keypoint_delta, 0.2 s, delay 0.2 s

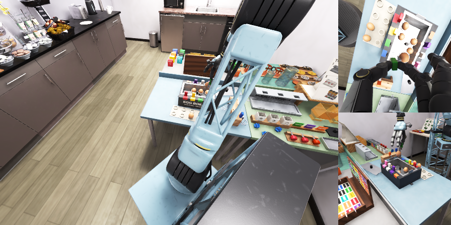R 312 536 756, -13 99 10, -8 -11 99, 10, tips 0 -18 175, 30 94 176, 0 15 178, -30 95 176. Camera 1584, 0 77 64, 100 0 0

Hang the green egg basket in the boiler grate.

R448564492501498521515500501t500514494i500500500m500478490r500500500
